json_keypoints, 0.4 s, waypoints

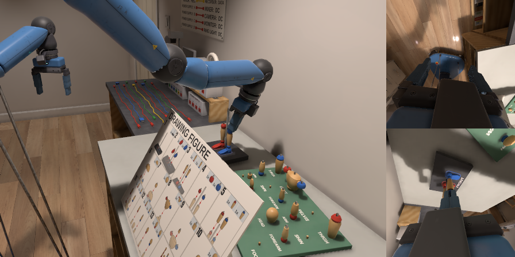R 410 -646 904, 19 28 -94, -83 56 0, 5. L 512 13 980, 0 0 -100, 0 -100 0, 94. Base. Camera -553 -503 1325, 91 0 -41, 1 -100 3
{"right": {"points": [386.5, -679.9, 1016.3, 419.9, -653.1, 903.6, 399.6, -639.4, 903.5]}, "left": {"points": [512.0, 13.5, 1100.5, 512.1, -43.6, 980.5, 512.1, 70.4, 980.5]}, "base": [0.0, 0.0, 0.000]}

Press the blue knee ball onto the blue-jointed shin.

{"right": {"points": [386.4, -680.6, 1016.7, 425.5, -657.0, 904.0, 392.7, -635.0, 904.2]}, "left": {"points": [511.7, 13.6, 1100.6, 511.9, -43.5, 980.6, 511.9, 70.5, 980.6]}, "base": [0.0, 0.1, 0.000]}
